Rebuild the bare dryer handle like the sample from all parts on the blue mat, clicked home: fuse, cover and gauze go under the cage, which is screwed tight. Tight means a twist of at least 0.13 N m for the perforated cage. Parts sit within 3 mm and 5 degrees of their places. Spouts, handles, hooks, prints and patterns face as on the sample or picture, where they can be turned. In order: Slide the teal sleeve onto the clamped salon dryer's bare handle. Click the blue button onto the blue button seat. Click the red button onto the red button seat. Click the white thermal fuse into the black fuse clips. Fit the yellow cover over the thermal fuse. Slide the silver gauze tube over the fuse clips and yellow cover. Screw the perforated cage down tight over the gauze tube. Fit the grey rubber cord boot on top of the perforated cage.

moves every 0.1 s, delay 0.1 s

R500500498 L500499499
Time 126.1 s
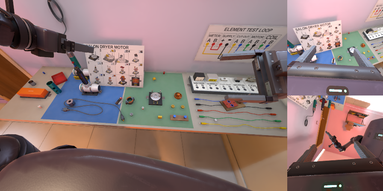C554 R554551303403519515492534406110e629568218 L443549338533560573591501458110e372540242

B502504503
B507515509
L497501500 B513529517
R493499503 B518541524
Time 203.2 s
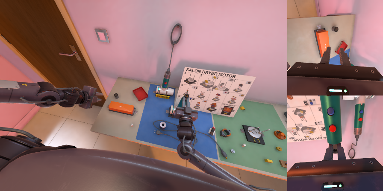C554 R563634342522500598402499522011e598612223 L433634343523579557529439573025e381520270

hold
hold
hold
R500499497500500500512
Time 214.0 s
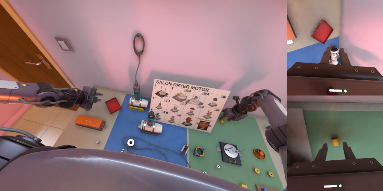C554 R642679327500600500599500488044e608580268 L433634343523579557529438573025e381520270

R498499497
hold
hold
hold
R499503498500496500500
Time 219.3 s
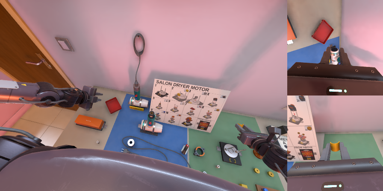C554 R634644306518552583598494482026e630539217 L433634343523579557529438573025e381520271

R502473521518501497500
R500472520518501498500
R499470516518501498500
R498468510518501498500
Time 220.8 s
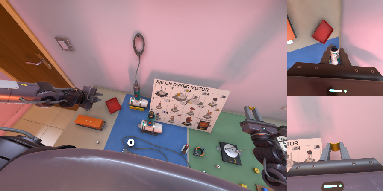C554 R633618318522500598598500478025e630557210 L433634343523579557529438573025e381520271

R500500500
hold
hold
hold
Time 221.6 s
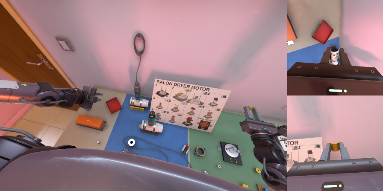C554 R633618318522500598598501478025e629557210 L433633343523579557529439573025e380520270

B488533500
B485539500
B483545500
B481550500
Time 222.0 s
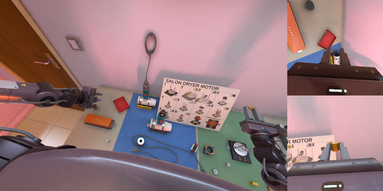C554 R633618318522500598598500478025e632557210 L433634343523579557529438573025e383520271

B480555500
B479559500
B477562500
B476563500
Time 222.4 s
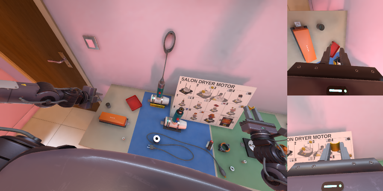C554 R633618318522500598598500478025e632557210 L433634343523579557529438573025e384520271

B476564500
B476565499
B476565499
B477563500
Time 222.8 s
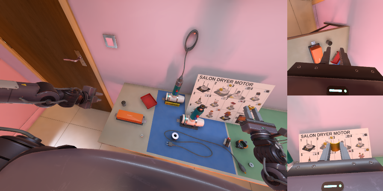C554 R633618318522500598598500478025e633557210 L433634343523579557529438573025e385520271

B478560500
B479557500
B481553500
B483547500
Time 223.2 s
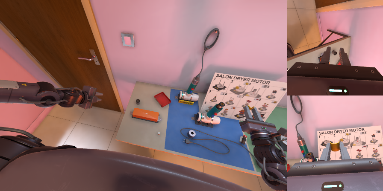C554 R634618318522500598598500478025e633557210 L434634343523579557529438573025e385520271

B485541500
B487536500
B489529500
B492521500
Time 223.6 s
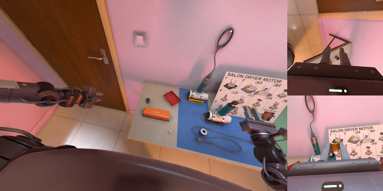C554 R634618318522500598598500478025e632557210 L434634344523579557529438573025e384520271

B495513500
B498506500
hold
hold
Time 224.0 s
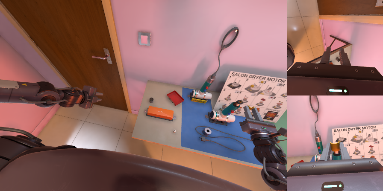C554 R634618318522500598598500478025e630557210 L434634344523579557529438573025e382520271

hold
hold
hold
hold
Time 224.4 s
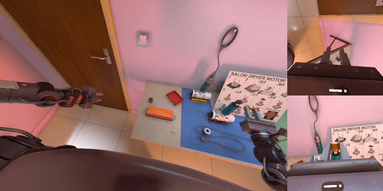C554 R633618318522500598598500478025e629557210 L433634343523579557529438573025e381520271

hold
hold
R500511500
R500523501
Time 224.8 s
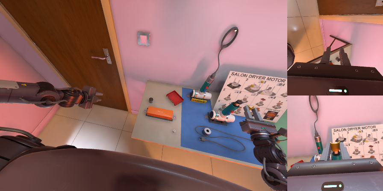C554 R633618318522500598598500478025e629557210 L433634343523579557529438573025e381520271

R501532504
R502534508
R503523514
R503508517
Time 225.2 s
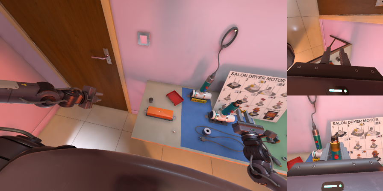C554 R634632321522500598598500478025e625573207 L433634343523579557529438573025e381520271

R502500511
hold
hold
hold
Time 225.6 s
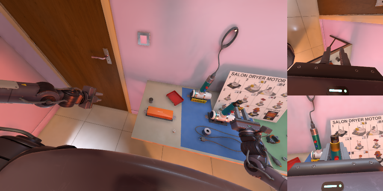C554 R635633325522500598598500478025e624578207 L433634343523579557529438573025e381520270

hold
hold
R501499504500499500500
R501499509
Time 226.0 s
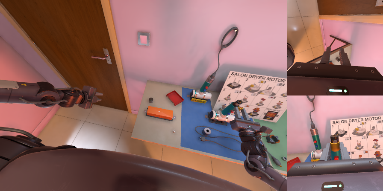C554 R635633326522500598598500478025e624578207 L433634343523579557529438573025e381520271

R501499509
R501501507
R501501505
R501501504
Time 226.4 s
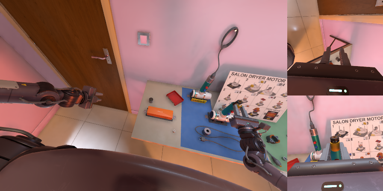C554 R636633330521500598598500479025e623580209 L433634343523579557529438573025e381520270

R501501506
R501501508
R499501507
hold
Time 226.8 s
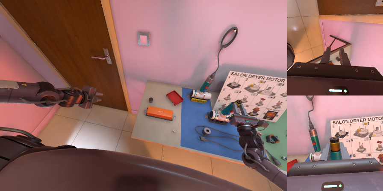C554 R636634333521500598598500479025e622582210 L433634344523579557529438573025e381520271

R500501501500500500504
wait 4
R500501502
hold
hold
R502501510
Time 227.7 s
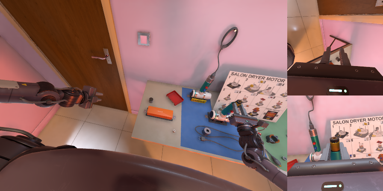C554 R636634333521500598598500479025e622583211 L433634344523579557529438573025e381520271

R504501516
R505501518
R505501519
hold
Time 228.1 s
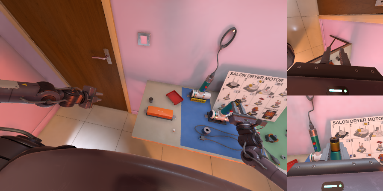C553 R637634336520500598598500480025e622584214 L434633345523578558529438573025e382521274

R505501518
hold
hold
R503501508
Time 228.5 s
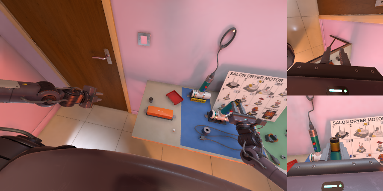C553 R637634336521499598598500479025e622585214 L434633345523578558529438573025e382521274

R500501499
R499501498
R498501498
hold
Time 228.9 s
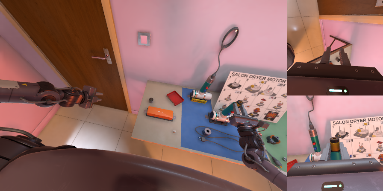C554 R636633332521499598598500479025e622582209 L433634344523579557529439573025e381520271

hold
hold
hold
R499501498499500500514
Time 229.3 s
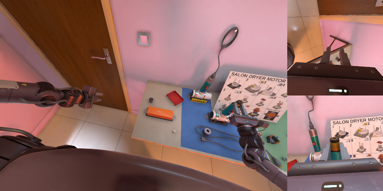C554 R636633332521500598598500479025e622582210 L433634343523579557529438573025e381520271

hold
R499501497
hold
hold
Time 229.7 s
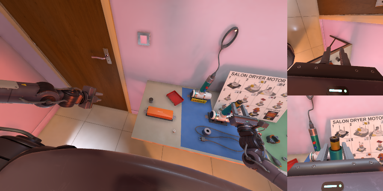C554 R636634332521501598598500479039e622582209 L433634343523579557529438573025e381520270

Le495508495
Le490514490
L499499499e490515489
Le491515489
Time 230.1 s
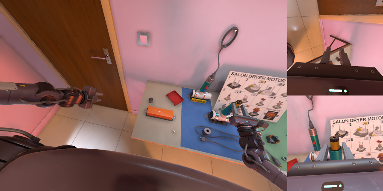C554 R636634332521501598598500479039e622582209 L433634343523579557529438573025e379523268

Le492515490
R499499494 L505502500501502502525
R496499484 L515506503501505504500
R494500477496500501500 L525510505502508507500
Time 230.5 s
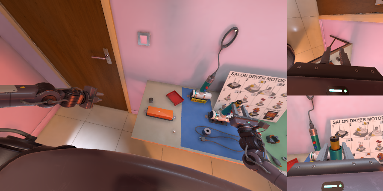C554 R636634330521500598598500479039e623581209 L435634344523579557532438572025e376529265

R493502476490499502500 L532512506503510510500
R490502479485497502500 L537512505503511511500e501592500
R485502481483497502500 L539512506503512512500e512593503
R481500484483497502500 L542512506503513512500
